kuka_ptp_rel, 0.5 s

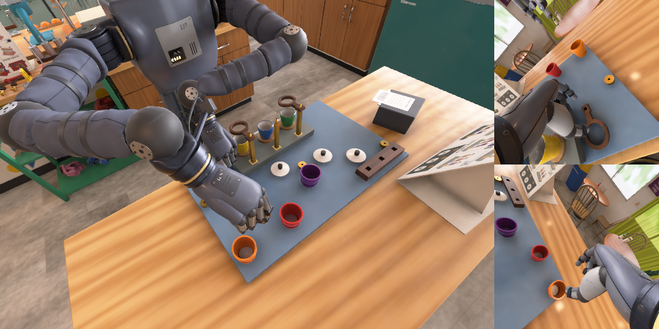R joints 90 39 -81 76 83 -62 8, 681 -181 196, 0 0 -100, 86 50 0, 32, tips 15 14 124, 15 79 125, 6 44 74, -10 40 66, -21 39 60. L joints 82 1 -97 102 44 -92 101, 453 -117 65, 1 0 -100, -100 5 -1, 41, tips 15 -8 125, 15 -85 126, 7 -44 74, -10 -41 66, -21 -39 59. Torso joints 700. Base. Camera 860 -269 589, -54 32 -78, 61 78 -10

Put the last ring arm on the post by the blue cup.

R: GRIP(32.2)
L: PTP_REL {A1 -1.15, A2 -0.32, A3 -1.01, A4 -0.75, A5 -1.28, A6 0.71, A7 0.38}
L: GRIP(41.1)
